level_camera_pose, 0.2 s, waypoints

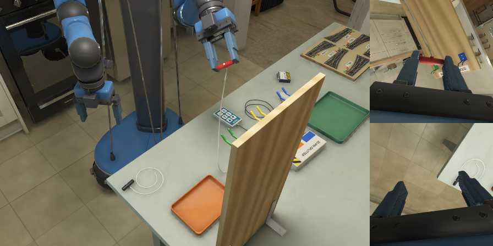R -244 681 691, 0 100 0, 99 0 -11, 94. L 98 472 674, 19 46 -87, 82 -56 -11, 44. Camera 867, 0 71 70, 100 0 0
R439670423500600500599500489094 L524618419519546413582444489044

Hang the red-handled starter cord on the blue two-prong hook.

L522605410532530410588455516034
